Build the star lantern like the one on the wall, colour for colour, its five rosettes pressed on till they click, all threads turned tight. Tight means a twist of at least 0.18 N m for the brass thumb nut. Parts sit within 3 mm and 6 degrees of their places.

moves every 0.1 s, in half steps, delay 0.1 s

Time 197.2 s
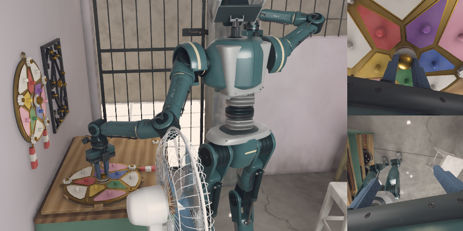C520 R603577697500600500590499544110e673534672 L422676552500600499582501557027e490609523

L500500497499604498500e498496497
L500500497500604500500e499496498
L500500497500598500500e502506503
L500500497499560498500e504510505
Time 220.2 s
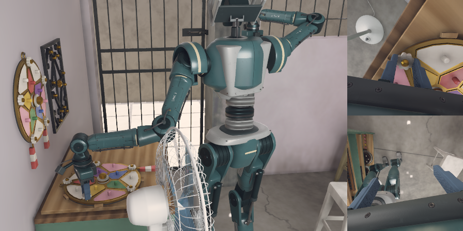C520 R604577697500600500590500544110e673534672 L413676516500600499455501589030e488613527

L498504501499502498500
L500508500
L500510500
L502510499
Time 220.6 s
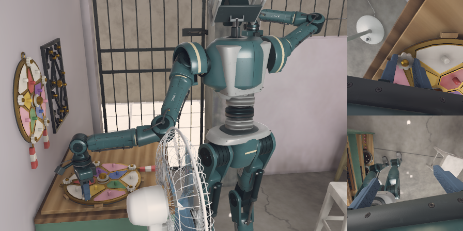C520 R604577697500600500590499544110e673534672 L413677517501600499456501590030e487613528

L500508500
hold
L500502500
hold
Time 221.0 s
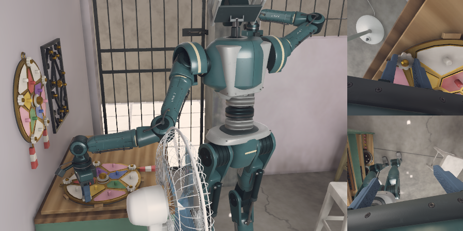C520 R604577697500600500590500544110e673534672 L413679517501600499456501590030e487614528

hold
L500504500
L500510500
L500512500
L500514500
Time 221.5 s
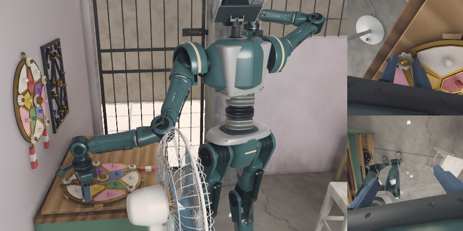C520 R604577697500600500590500544110e673534672 L413679517501600499456501590030e487614528

hold
hold
L500506500
L500498500
L500496500
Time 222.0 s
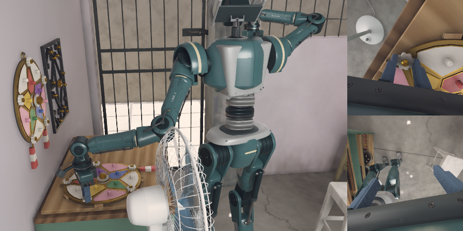C520 R604577697500600500590500544110e673535672 L413680517501600499456501590030e487614528

hold
hold
L498498501500500500512
L498500501
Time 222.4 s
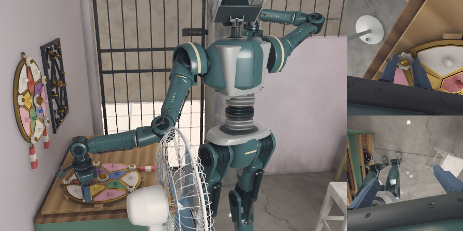C520 R603577697500600500590499544110e673534672 L413680517501600499456501590031e487614528

hold
hold
hold
L502492499
L503478500
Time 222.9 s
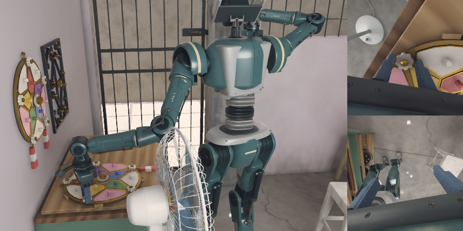C520 R604577697500600500590499544110e673534672 L413680517501600499456501590042e487614528

L508460504e510496493
L513444508500500500528e517494490
L522432516e527490483
L536428526e536492481
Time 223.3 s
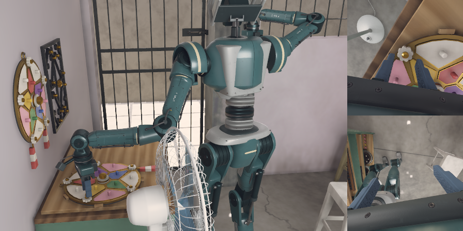C520 R604577697500600500590499544110e673534672 L415671518501600499456501590047e489613526

L553426536e548496485
L566426546e553498488
L576430554e559500492
L578438557e556504496
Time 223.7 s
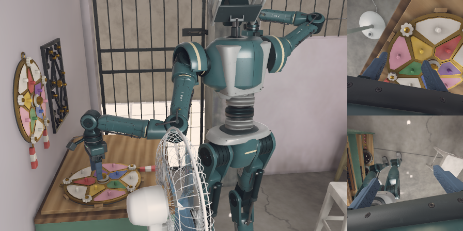C520 R604577697500600500590499544110e673534672 L425655525500600499456501590070e500611523

L564456547e542504499
L544474533e527504503
L521488515500500497500
L506498505
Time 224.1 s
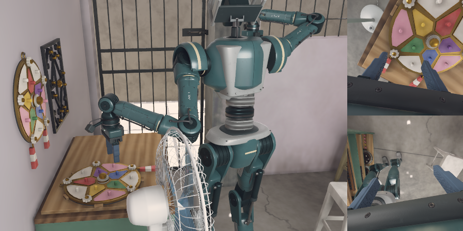C520 R604577697500600500590499544110e673534672 L439645535500600499455501590070e510612523

hold
L500500500
hold
hold
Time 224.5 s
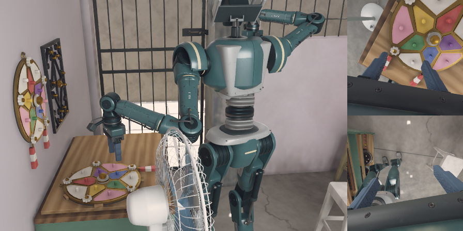C520 R604577697500600500590499544110e673534672 L440645536501600499456502590070e510612523

hold
hold
hold
hold
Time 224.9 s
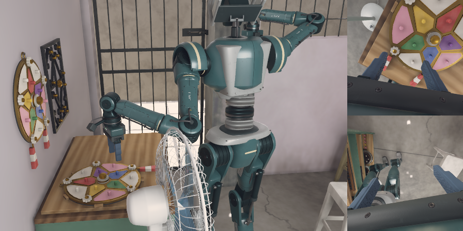C520 R604577697500600500590499544110e673534672 L440645535501600499456501590070e510612523

hold
